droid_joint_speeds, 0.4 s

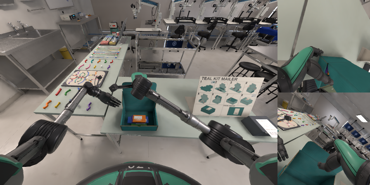R joints 38 18 -55 116 -6 -87 55, 486 17 1063, 36 3 -93, 93 6 36, 41, tips 15 19 124, 21 75 125, 4 75 125, -13 75 121, -28 77 109. L joints 38 22 -21 49 77 -86 48, 510 151 891, -38 -90 -19, -45 0 89, 96, tips 15 12 123, 21 -106 124, 4 -106 125, -13 -107 122, -28 -104 102. Torso joints 367. Base. Head 0 45. Camera 92 -1 1426, 69 0 -73, 0 -100 0

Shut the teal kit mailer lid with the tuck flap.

[0.00, 0.01, 0.00, 0.00, 0.00, 0.00, 0.00, 0.61, -0.001, 0.010, 0.000, 0.000, -0.010, 0.000, 0.000, -0.011, 0.000, 0.000, -0.010, 0.000, 0.000, -0.010, 0.000, 0.00, 0.00, 0.00, 0.00, 0.00, 0.00, 0.00, 0.00, 0.000, 0.000, 0.000, 0.000, 0.000, 0.000, 0.000, 0.000, 0.000, 0.000, 0.000, 0.000, 0.000, 0.000, 0.000, 0.000, 0.000, 0.000, 0.000, 0.00, 0.00]
